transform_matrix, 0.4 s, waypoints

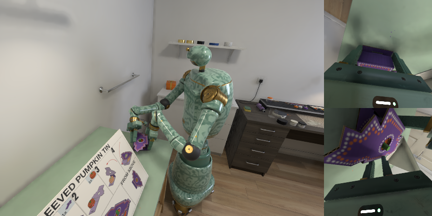R 527 177 49, 2 79 -61, -62 49 61, 21. L 425 173 22, 23 1 -97, -2 100 0, 86. Base. Camera 467 942 657, -13 -89 -43, -99 11 7
right matrix: -0.782 -0.623 0.022 0.527 -0.369 0.492 0.789 0.177 -0.502 0.609 -0.614 0.049; gripper: 0.021
left matrix: -0.972 -0.023 0.233 0.425 -0.022 1.000 0.009 0.173 -0.233 0.004 -0.972 0.022; gripper: 0.086
base: 0.000 0.000 0.000

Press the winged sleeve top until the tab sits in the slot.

right matrix: -0.780 -0.625 0.018 0.526 -0.385 0.503 0.774 0.177 -0.493 0.597 -0.633 0.039; gripper: 0.019
left matrix: -0.978 -0.023 0.208 0.428 -0.022 1.000 0.006 0.173 -0.208 0.001 -0.978 0.020; gripper: 0.080
